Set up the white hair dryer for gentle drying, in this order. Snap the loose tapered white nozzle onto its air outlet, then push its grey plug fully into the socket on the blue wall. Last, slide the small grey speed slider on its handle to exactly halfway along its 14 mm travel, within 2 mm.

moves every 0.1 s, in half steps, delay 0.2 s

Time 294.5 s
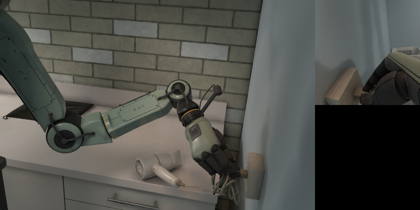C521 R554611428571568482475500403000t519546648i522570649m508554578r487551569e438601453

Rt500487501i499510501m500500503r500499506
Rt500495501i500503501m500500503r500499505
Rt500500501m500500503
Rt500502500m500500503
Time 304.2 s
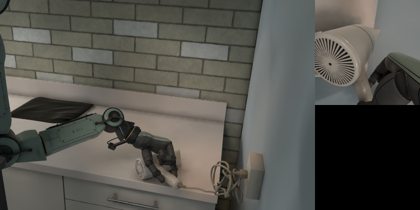C521 R513649476544565438581501559018t520531648i520583650m508553576r487551568e393610444

hold
hold
hold
hold
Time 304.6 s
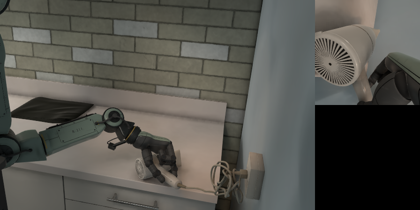C521 R513649476544565438581501559018t520531648i520583650m508553576r487551568e393610444

Rt500518496m500501499r500501499
hold
hold
hold
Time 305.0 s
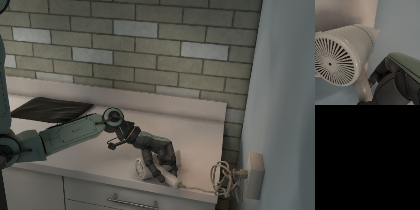C521 R513649476544565438581501559018t519531648i520582650m508554576r487551567e393610444

hold
hold
hold
Rt501512497i502487497
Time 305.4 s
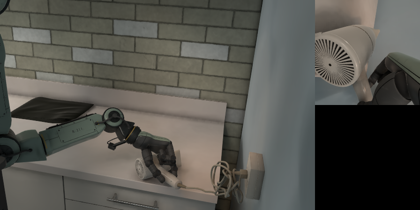C521 R513649476544565438581501559018t519531649i520582650m508554575r487552567e393610444

Rt500503500i500497500
R498498501t500499500i500501500
hold
Rt500499500
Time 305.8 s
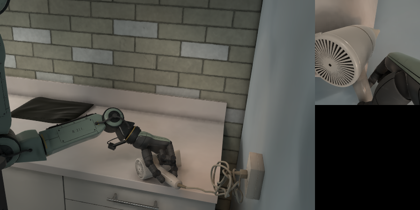C521 R513649476544565438581501559020t519530649i520584650m508554575r487552567e393610444

Ri500501500
Rt500496500i500503500
Rt501492500i500508500m500499505r500498505
Rt501490500i500510500m500498509r500497507
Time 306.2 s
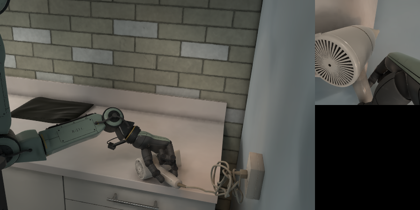C521 R513649476544565438581501559022t519528649i520585650m508554575r487552567e393610443

Rt500492500m500498509r500498509
Rm500500507r500499507
Rm500500505r500500505
hold
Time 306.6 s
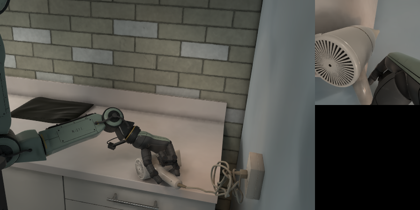C521 R513649476544565438581501559036t519518649i520595650m508552585r487549576e393610443

Rm500500502
hold
hold
hold
